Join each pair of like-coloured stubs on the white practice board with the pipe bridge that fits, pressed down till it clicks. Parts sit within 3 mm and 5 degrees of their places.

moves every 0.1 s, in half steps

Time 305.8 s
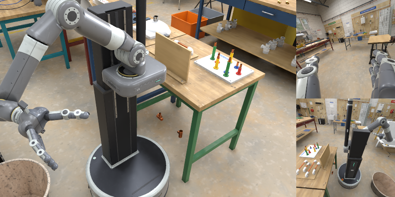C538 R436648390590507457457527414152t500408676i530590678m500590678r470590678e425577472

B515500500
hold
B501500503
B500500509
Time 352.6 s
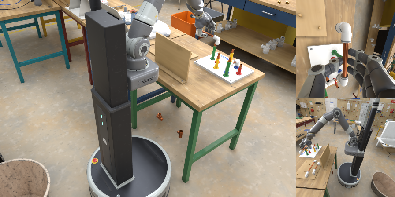C538 R605678668548581535565441548009t500482675i530514678m500514678r470515678e523563583

R579492428
R579498428
R579500428
R579504428
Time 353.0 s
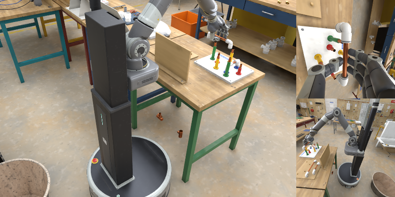C538 R623677652548580536565440548009t500482675i530514678m500514678r470515678e533563571

R577506429
R568508435
R558508446501500498500
R542508461
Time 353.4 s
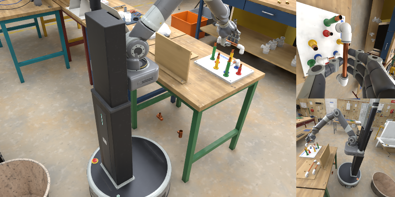C538 R637679639548580536564440547009t500482675i530514678m500514678r470515678e543567561

R529506474
R514504488
hold
R498500500
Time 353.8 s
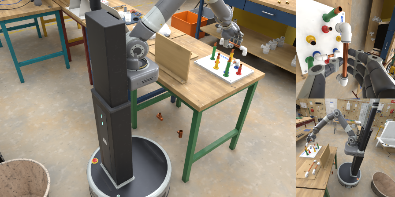C538 R640680637548580536564440547009t500482675i530514678m500514678r470515678e545568558

hold
R500502498
R500514500
R500532500
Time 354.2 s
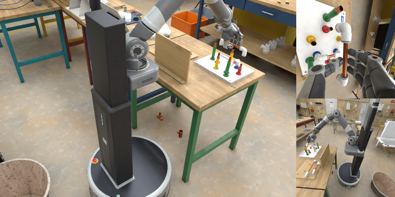C538 R640683636548580536564440547009t500482675i530514678m500514678r470515678e546569559

R500548500
R500556500
R500552500
R498544500
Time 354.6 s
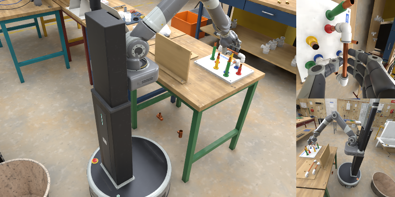C538 R640694636548580536564440547009t500482675i530514678m500514678r470515678e549573564

R498528500
R500518498
R500514500
R500512500
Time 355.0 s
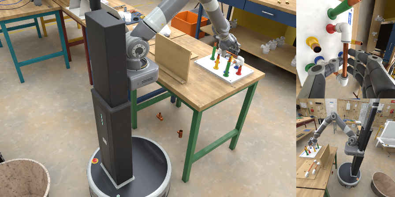C538 R640699637548580536564440547009t500482675i530514678m500514678r470515678e550575567

R500508500
hold
hold
hold
R500506500t500523490i500487495m500487495r500488495
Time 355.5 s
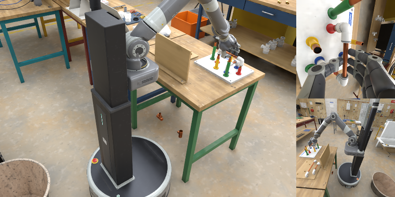C538 R640700636548580536564440547009t500482675i530514678m500514678r470514678e550576568

R500514498t500525488i500486494m500485494r500486494
R500518500t500526487i500485494
R500516500
R500514498r500486494
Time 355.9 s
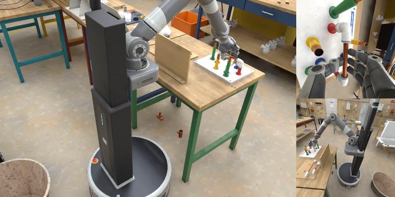C538 R640704636548580536564440547008t500482675i530514678m500514678r470514678e551578570

R500514498
R500516500
R500520500
R500524500
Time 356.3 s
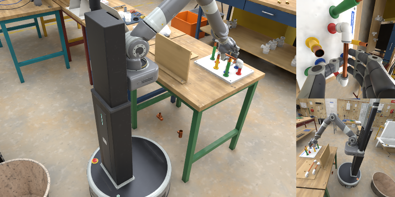C538 R640704636549579537564439547008t500483675i530514678m500515678r470515677e551578572

R500526498
R500526498
hold
R500516500
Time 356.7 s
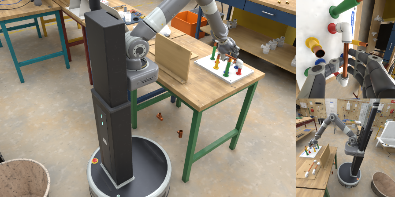C538 R640705636549579537563438547008t500483674i530515678m500515678r470515677e550578572

R500508500
R502500500
R502494500
R502492500
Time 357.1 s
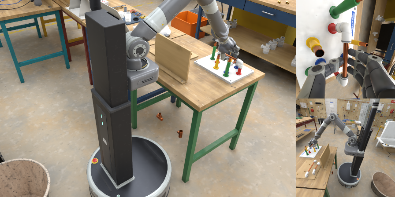C538 R640704637548580536564440547008t500483675i530514678m500514678r470514677e551578571

R500490500
hold
hold
R500496500t500514494i500493497m500493497r500493497
R500500498t500501500i500501500m500501500r500501500
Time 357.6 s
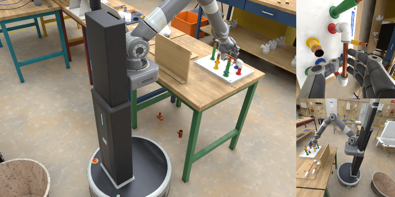C538 R640704637548580536564440547009t500481675i530514678m500514678r470514677e551578571

R500502498t500499500i500502500m500502500r500502500
R500500498t500498500i500503500m500503500r500503500
R497498497t500497500i500503500m500503500r500503500
R495492495t500498499r500503500
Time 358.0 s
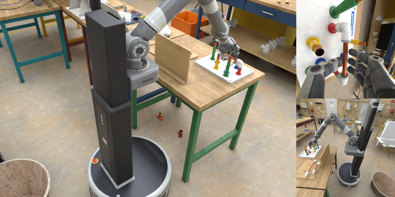C538 R640703636549580536564440547016t500478676i530517678m500517678r470518678e550578571

R488484493
R483476492i500503500m500503500r500502500
R476462494t500500501
R468450498t500496501i500506500m500506500r500505501
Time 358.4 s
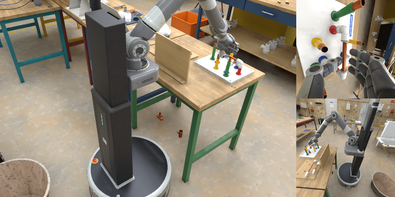C538 R635696635549580536564439547019t500477675i530520678m500520678r470520678e546573568

R452446506502500500500t500495501i500506500m500506500r500506501
R438448518r500505500
R434466525503500497500r500503500
R435486527507500496500
